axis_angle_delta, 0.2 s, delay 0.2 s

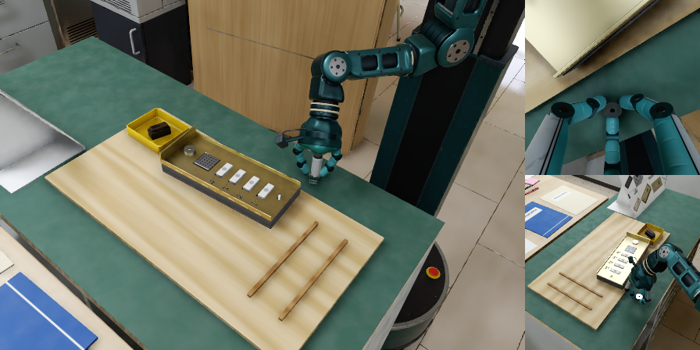R 353 -109 866, 0 0 -100, -87 -49 0, 23, tips 0 -19 153, 17 10 153, -18 10 153. Base. Camera 1028 234 1591, -58 -42 -70, -62 78 4

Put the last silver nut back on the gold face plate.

position: 0.0 0.0 1.9; rotation: -0.08 1.00 0.05 0.1; gripper: 0.6; thumb: 0.0 1.0 -0.5; index: -1.1 -0.7 -0.6; middle: 1.2 -0.7 -0.7
base: 0.0 0.0 0.0
